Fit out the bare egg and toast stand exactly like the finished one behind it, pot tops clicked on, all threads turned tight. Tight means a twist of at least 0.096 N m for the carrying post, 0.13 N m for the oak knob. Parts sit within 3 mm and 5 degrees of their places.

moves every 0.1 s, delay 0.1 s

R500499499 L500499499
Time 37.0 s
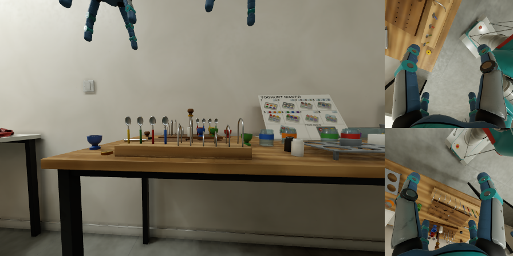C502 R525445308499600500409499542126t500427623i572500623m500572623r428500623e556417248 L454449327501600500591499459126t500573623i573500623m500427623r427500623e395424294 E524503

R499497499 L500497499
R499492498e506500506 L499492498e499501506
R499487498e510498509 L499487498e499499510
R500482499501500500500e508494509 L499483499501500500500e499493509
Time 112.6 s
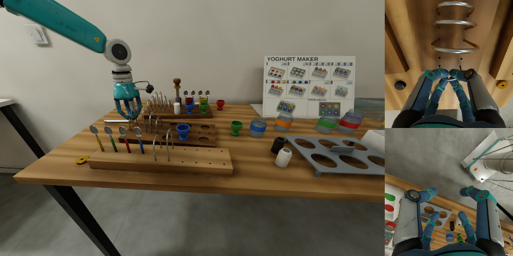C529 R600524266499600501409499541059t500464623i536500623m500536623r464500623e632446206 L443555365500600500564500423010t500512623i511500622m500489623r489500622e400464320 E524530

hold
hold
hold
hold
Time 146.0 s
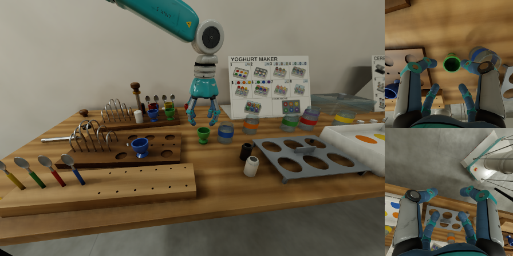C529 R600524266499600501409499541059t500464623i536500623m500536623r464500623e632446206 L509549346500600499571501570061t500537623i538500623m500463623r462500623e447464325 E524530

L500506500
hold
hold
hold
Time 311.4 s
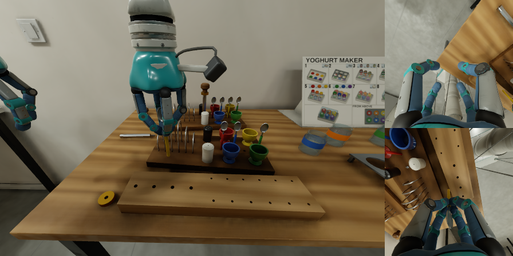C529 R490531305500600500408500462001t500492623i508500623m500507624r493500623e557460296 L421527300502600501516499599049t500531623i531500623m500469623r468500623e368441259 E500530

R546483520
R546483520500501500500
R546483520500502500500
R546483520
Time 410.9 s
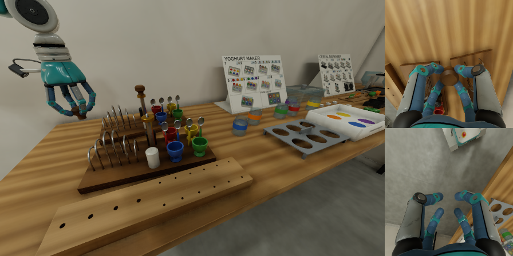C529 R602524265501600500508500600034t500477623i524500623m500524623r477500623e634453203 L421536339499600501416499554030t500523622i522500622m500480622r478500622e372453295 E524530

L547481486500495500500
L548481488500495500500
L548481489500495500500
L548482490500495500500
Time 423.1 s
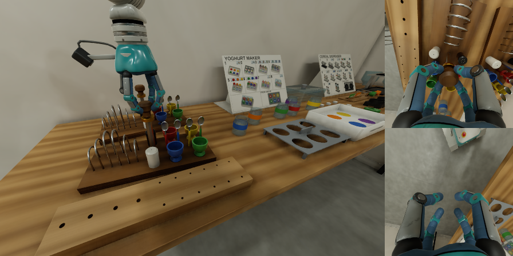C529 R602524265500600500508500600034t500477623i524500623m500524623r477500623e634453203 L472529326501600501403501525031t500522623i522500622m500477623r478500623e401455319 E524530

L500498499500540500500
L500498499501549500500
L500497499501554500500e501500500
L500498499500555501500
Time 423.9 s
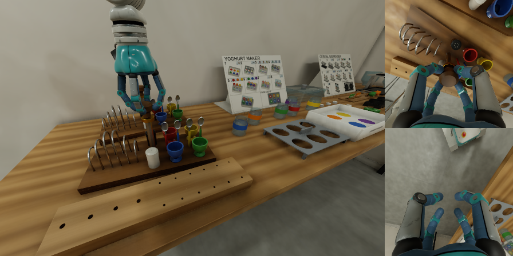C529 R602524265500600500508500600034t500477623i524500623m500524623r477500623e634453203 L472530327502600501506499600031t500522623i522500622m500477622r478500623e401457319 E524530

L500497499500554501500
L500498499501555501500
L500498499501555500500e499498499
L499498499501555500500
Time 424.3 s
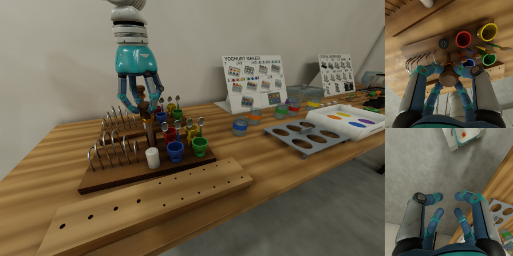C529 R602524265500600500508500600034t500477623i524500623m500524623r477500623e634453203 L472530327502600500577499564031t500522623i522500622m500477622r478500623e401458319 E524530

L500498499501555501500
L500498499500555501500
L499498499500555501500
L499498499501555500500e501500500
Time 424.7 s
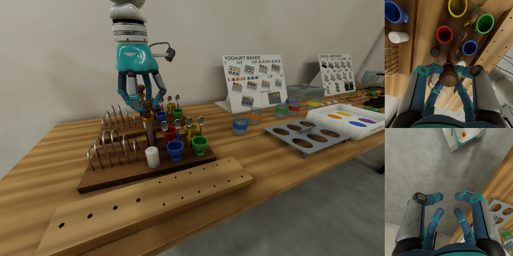C529 R602523265501600500507500600034t500477623i524500623m500524623r477500623e634453203 L472529327502600500599498488031t500522623i522500622m500477622r478500623e401457319 E524530

L499498499501555500500
L499498499501555501500
L500498499500554501500
L500498499500555501500e500499500
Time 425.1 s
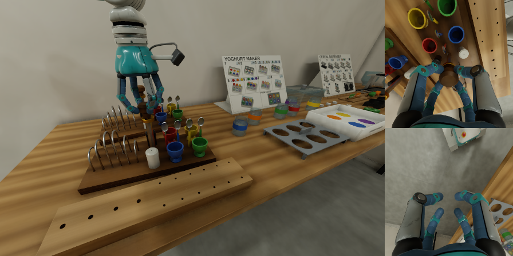C529 R602524265500600500508500600034t500477623i524500623m500524623r477500623e634453203 L472530326502600501559500419031t500522623i522500622m500477622r478500623e401458319 E524530

L499498499501555500500
L499498499501555500500i485499494r516499493
L499498499500555501500i485499494r516499493
L500498499500555501500i485499493r516499493e500498500
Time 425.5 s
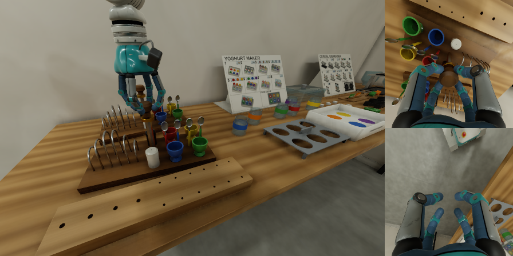C529 R602524265500600500508500600034t500477623i524500623m500524623r477500623e634453203 L472530326502600501481501402031t500522623i522500622m500477622r478500623e400458319 E524530

L500498499501554500500i484499493r516499493
L499498499501553500500i485499493r516499493
L500498500500545501500i485499494r516499493
L500498500500534501500i485499493r516499493
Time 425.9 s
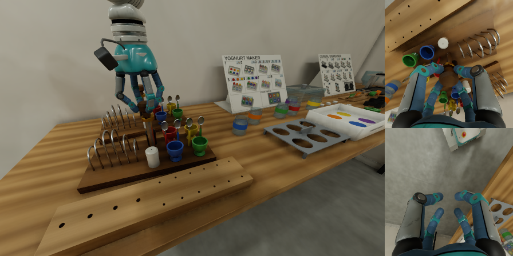C529 R602523265501600500508500600034t500477623i524500623m500524623r477500623e634453203 L472529326502600501416502446031t500522623i522500623m500477622r478500623e400458319 E524530

L500498499500519500500i485499493r516499493
Li485499493r516499493
Li485499494r516499493
Li485498494r516498493
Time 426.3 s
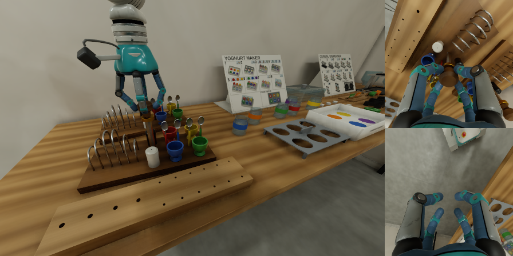C529 R602523265501600500508500600034t500477623i524500623m500524623r477500623e634453203 L472529326502600500403502475031t500522623i522500622m500477622r478500623e400459319 E524530

Lt500492497i488499495m500512496r512499495
Lt500497499i496500499m500504499r504500499
Lt500501500i501500500m500499500r499500500
Lt500502500i502500500m500498500r498500500
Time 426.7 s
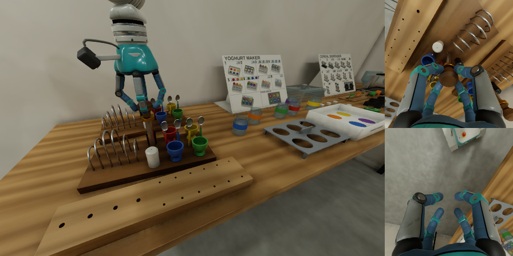C529 R602523265500600500508500600034t500477623i524500623m500524623r477500623e634453203 L472529326502600500403502475032t500522623i522500623m500477623r477500623e400459319 E524530

Lt500503500i503500500m500497500r497500500
Lt500504500i504500500m500496500r496500500
Lt500507500i507500500m500494500r493500500
hold
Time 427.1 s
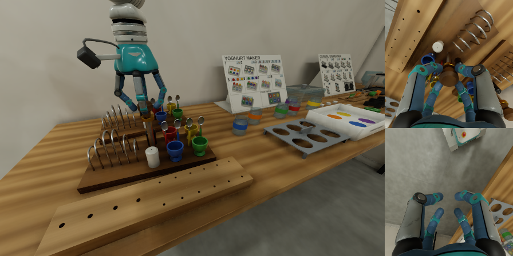C529 R602523265500600500508500600034t500477623i524500623m500524623r477500623e634453203 L472529326502600500403502475038t500525623i525500623m500474623r474500623e400459319 E524530

Li505500500m500496500r496500500
Lt500502500
hold
L500498499501498500500
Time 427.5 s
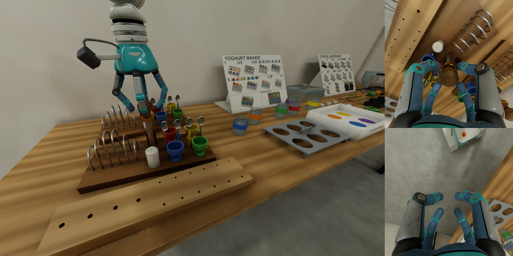C529 R602523265500600500508500600034t500477623i524500623m500524623r477500623e634453203 L472529326502600500403502475049t500531623i531500623m500469623r469500623e400459319 E524530

L500498499501494500500
L500499500500485500500
L500499500499474499500e501497500
L499499499500460499500
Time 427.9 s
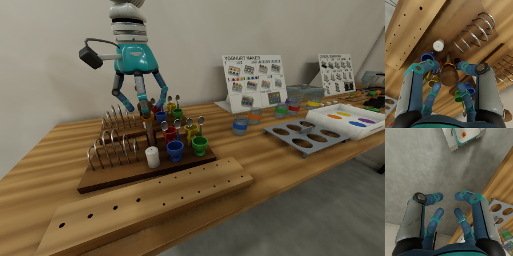C529 R602523265500600500508500600034t500477623i524500623m500524623r477500623e634453203 L472529327501600501407502464050t500532623i532500623m500469623r468500623e401459319 E524530

L499498499500448499500
L499499499499444499500
L500499500499443499500
L500499499500442500500e501496500
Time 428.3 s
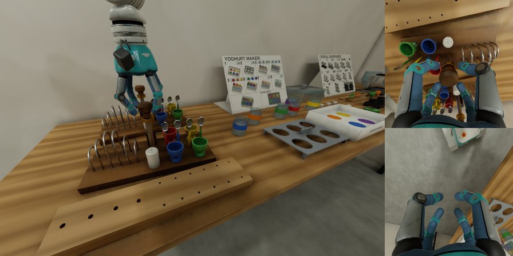C529 R602524265500600500508500600034t500477623i524500623m500524623r477500623e634453203 L472530326502600501452502412050t500532623i532500623m500468623r468500623e400459319 E524530

L500499499500442500500
L500498499500443499500
L499498500500443499500
L499499500500443499500
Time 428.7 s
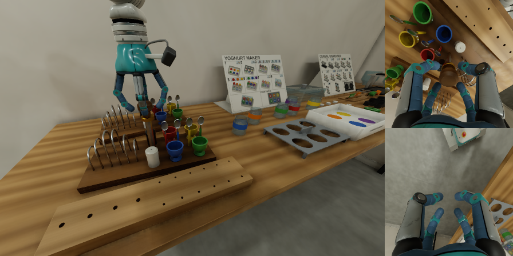C529 R602523265500600500508500600034t500477623i524500623m500524623r477500623e634453203 L472529326502600501535500406050t500532623i532500623m500468623r468500623e401457319 E524530

L500499499500443499500e501497500
L500499499499443499500
L500498499499443499500
L499499499500442499500
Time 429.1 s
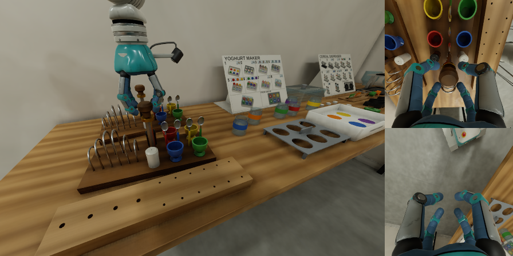C529 R602524265500600500507500600034t500477623i524500623m500524623r477500623e634453203 L472529327502600501593499464050t500532623i532500623m500468623r468500623e401457319 E524530

L499499499500442500500
L500498499500443499500e502497500
L500498499500443499500
L500499500500443499500
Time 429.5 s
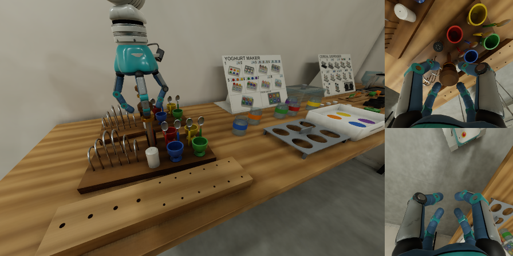C529 R602524265500600500508500600034t500477623i524500623m500524623r477500623e634453203 L472529326502600501588498548050t500532623i532500623m500468623r468500623e401457319 E524530

L500499500499443499500
L500499499499443499500e502497500
L499499499500442500500
L499498499500443500500
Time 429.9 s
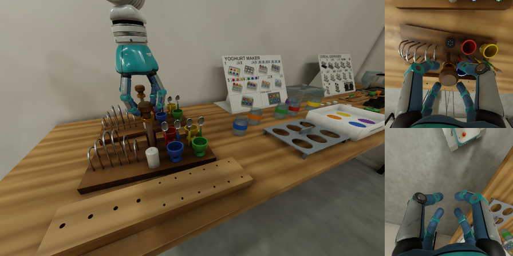C529 R602524265500600500508500600034t500477623i524500623m500524623r477500623e634453203 L472530326502600500522499598050t500532623i532500623m500468623r468500623e401456319 E524530

L500499499500443499500
L500499499500442499500t500496499i494500499m500506499r506500499
L500499499499444499500t500497500i497500500m500503500r503500500e502497500
L500498500499452499500t500496500i495500500m500505500r505500500
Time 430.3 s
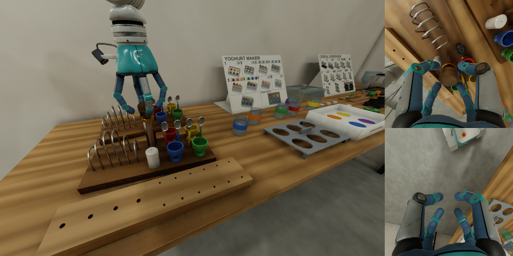C529 R602524265500600500508500600034t500477623i524500623m500524623r477500623e634453203 L472530326502600501440500580048t500531623i531500623m500469623r469500623e401456319 E524530

L499498500500462500500t500493500i493500500m500504500r504500500
L499499499500473500500t500496500i496500500m500504500r504500500
L500499499500483500500t500496500i495500500m500505500r504500500
L500498499500491500500t500496500i496500500m500504500r504500500
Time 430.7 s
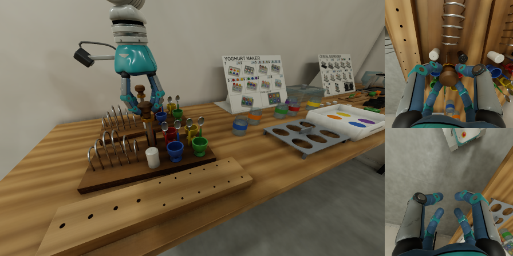C529 R602524265500600500508500600034t500477623i524500623m500524623r477500623e634453203 L472530326502600501406501534036t500524623i524500623m500474623r474500623e401456319 E524530

Li496500500m500504500r504500500
Lt500499499i498500499m500502499r502500499
Lt500495498i492500497m500509497r509500497
Lt500491495i486500493m500515493r515500493
Lt500489495i484500492m500516492r517500492
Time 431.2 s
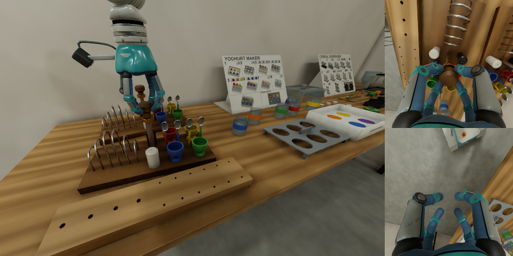C529 R602524265500600500508500600034t500477623i524500623m500524623r477500623e634453203 L472529326501600501404501526031t500522623i522500623m500478623r477500623e401456319 E524530

L500498499500502500500i485500493m500515493r516500493
L500498499500513500500
L500498500500526500500
L499498500500541500500
L499498499501553500500e499499499
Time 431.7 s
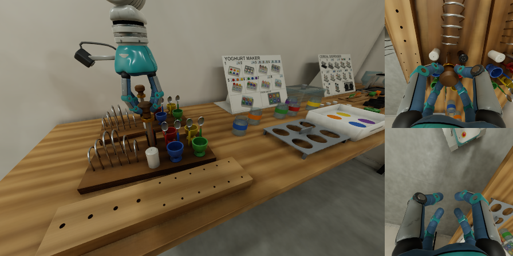C529 R602524265500600500508500600034t500477623i524500623m500524623r477500623e634453203 L472530326502600500411501545030t500522622i521500622m500478622r478500622e401456319 E524530

L500498499501558501500
L500498499501559501500
L500498500500559501500
L500498499500559501500e499499500
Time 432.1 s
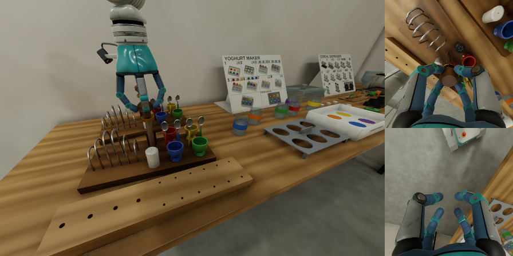C529 R602524265500600500508500600034t500477623i524500623m500524623r477500623e634453203 L472529326502600501472500596030t500522622i521500622m500478622r478500622e401456319 E524530

L500498499500560500500
L500498499500560500500
L500498499501559501500
L500498499501559501500e500498500
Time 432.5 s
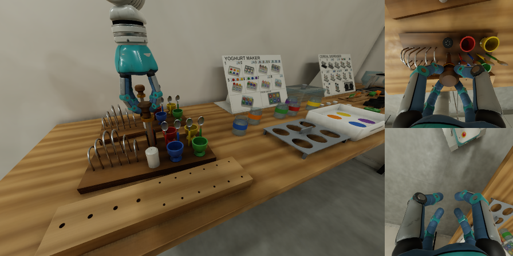C529 R602524265501600500508500600034t500477623i524500623m500524623r477500623e634453203 L472529327502600500557499582030t500522622i521500622m500478622r478500622e401457319 E524530

L500498499501560500500
L500498499500560500500
L500498499500559501500
L500498499501559501500
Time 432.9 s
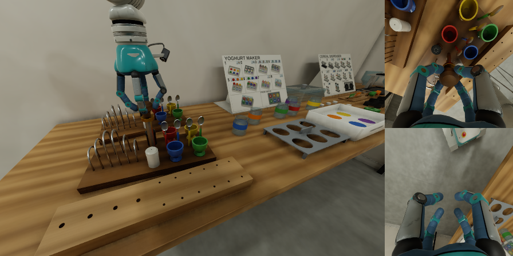C529 R602523265500600500508500600034t500477623i524500623m500524623r477500623e634453203 L472529327502600500600498508030t500522622i521500622m500478622r478500622e401457319 E524530

L500498499501559500500e501500500
L499498499501560500500
L500498499501560501500
L500498499500559501500
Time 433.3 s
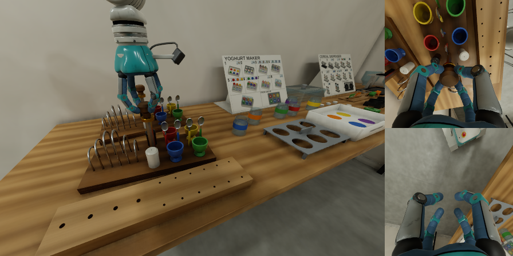C529 R602524265500600500508500600034t500477623i524500623m500524623r477500623e634453203 L472530327502600501569499428030t500522622i521500622m500478622r478500622e401458319 E524530

L500498499500559501500e499499500
L499498499501560500500
L499498499501560500500
L500498499500559501500e500499500
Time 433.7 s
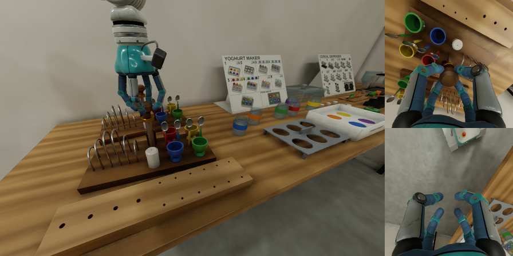C529 R602524265500600500508500600034t500477623i524500623m500524623r477500623e634453203 L472530327502600501488501401030t500522622i521500622m500478622r478500622e401458319 E524530

L500498499500559501500
L500498499501557501500
L499498499501547500500
L499498499500535500500
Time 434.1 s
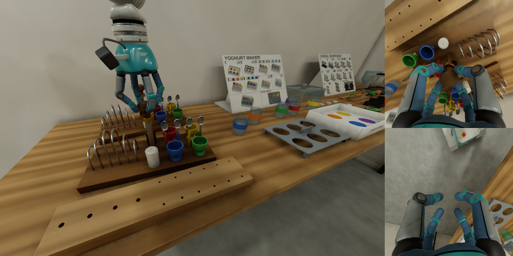C529 R602523265500600500507500600034t500477623i524500623m500524623r477500623e634453203 L472529326502600501416502445030t500522622i521500622m500478622r478500622e401458319 E524530

L500498499500519500500
hold
hold
Lt500493497i489500495m500511495r512500495
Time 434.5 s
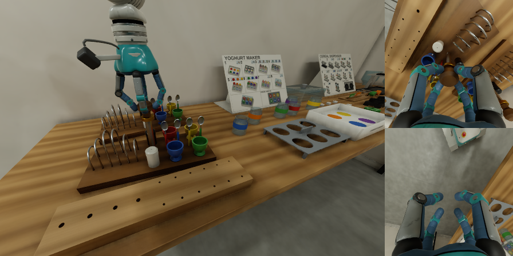C529 R602523265500600500508500600034t500477623i524500623m500524623r477500623e634453203 L472529326502600501403502475031t500522622i522500622m500478622r478500622e400459319 E524530

Lt500498499i496500499m500504499r504500499
Lt500501500i501500500m500499500r499500500
Lt500502500i502500500m500498500r498500500
Lt500503500i503500500m500497500r497500500
Lt500504500i504500500m500496500r496500500
L499499500t500506500i507500500m500493500r494500500
Li507500500
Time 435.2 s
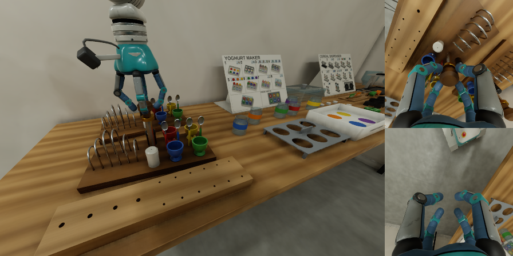C529 R602523265500600500508500600034t500477623i524500623m500524623r477500623e634453203 L472529326502600501403502475039t500527622i525500623m500474623r473500623e400459319 E524530

Lt500504500r496500500
hold
hold
L500499499500499500500m500499500
L500499499500495500500
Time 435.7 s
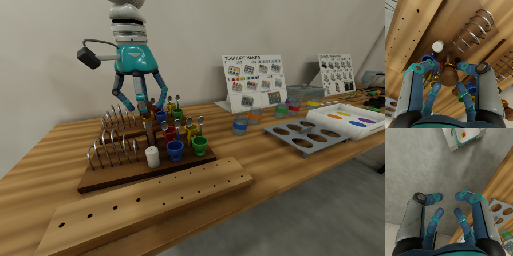C529 R602523265500600500508500600034t500477623i524500623m500524623r477500623e634453203 L472529327502600501403502475049t500531622i531500623m500469623r469500623e400459319 E524530

L500499499500485500500e500496500
L499498499500473500500
L499498499500459500500
L499499499500449500500
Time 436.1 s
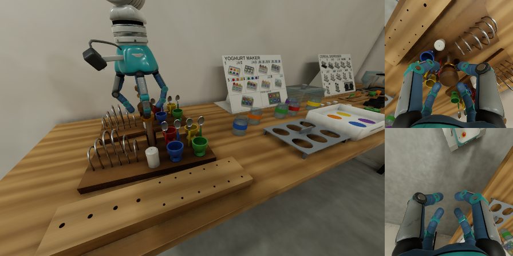C529 R602524265500600500508500600034t500477623i524500623m500524623r477500623e634453203 L472529326502600501415502447049t500531622i532500623m500468623r469500623e400458319 E524530

L500499500500444499500
L500499500500443499500e500498500
L500498499500443499500
L500498499500443499500
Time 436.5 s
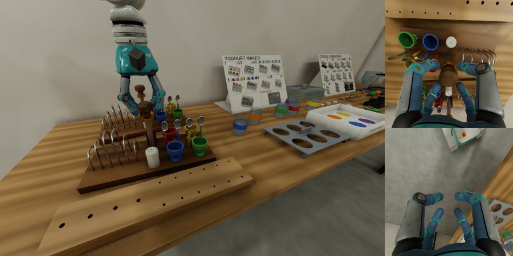C529 R602524265500600500508500600034t500477623i524500623m500524623r477500623e634453203 L472530327501600501471501404049t500531622i532500623m500468623r469500623e401458319 E524530

L500499499500443499500
L499499500500443499500e502498500
L499499499499442499500
L500498499500442499500
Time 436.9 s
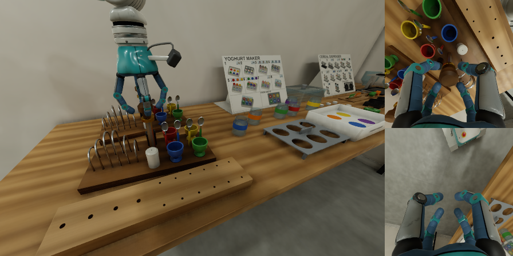C529 R602524265500600500508500600034t500477623i524500623m500524623r477500623e634453203 L472530327501600501553500415049t500531622i532500623m500468623r469500623e401458319 E524530

L500499499500443499500
L500499499500443499500e502498500
L499499499500443499500
L500498499500443499500
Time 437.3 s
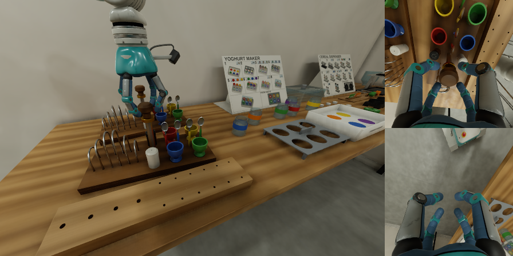C529 R602524265500600500508500600034t500477623i524500623m500524623r477500623e634453203 L472530326502600501599498485049t500531622i532500623m500468623r469500623e401458319 E524530

L500498500499443499500
L500499500499442499500e501497500
L499499499500442500500
L499498499500443500500
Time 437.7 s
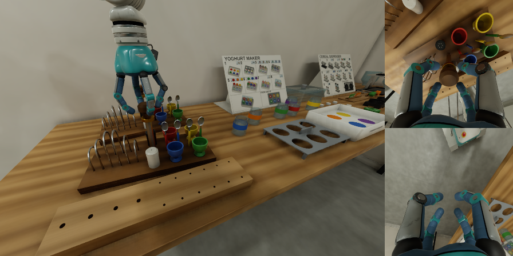C529 R602524265501600500507500600034t500477623i524500623m500524623r477500623e634453203 L472530327502600500576498565049t500531622i532500623m500468623r469500623e401457319 E524530

L500498499500443499500
L500499500500443499500
L500499500500443499500e502497500
L500499499500442499500t500498500i498500500m500502500r502500500
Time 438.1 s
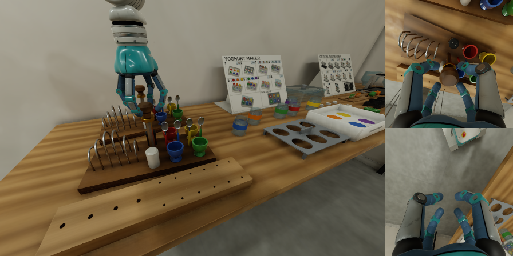C529 R602524265501600500508500600034t500477623i524500623m500524623r477500623e634453203 L472530327502600501501499600049t500531622i532500623m500468623r469500623e401457319 E524530

L500498499499442499500i495500499m500505499r505500499
L499499499499444500500i498500500m500503500r503500500
L499499500500452500500t500497500i496500500m500504500r504500500
L500499499500462500500t500493501i493500501m500507501r504500501e501497500
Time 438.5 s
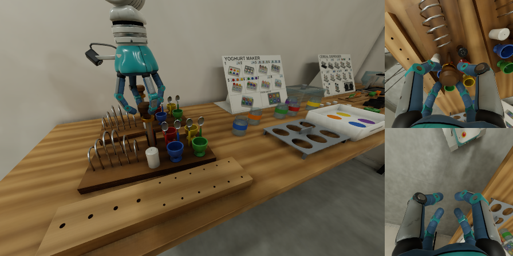C529 R602524265500600500508500600034t500477623i524500623m500524623r477500623e634453203 L472530327502600501426501567045t500530622i529500622m500471622r472500623e401456319 E524530

L500499499500473499500t500491501i491500501m500504501
L500498499500483499500t500496500i496500500m500504500r505500500
L500498499500492500500t500496500i496500500m500505500r506500500
L500498500500497500500t500497498i495500498m500506498r505500498
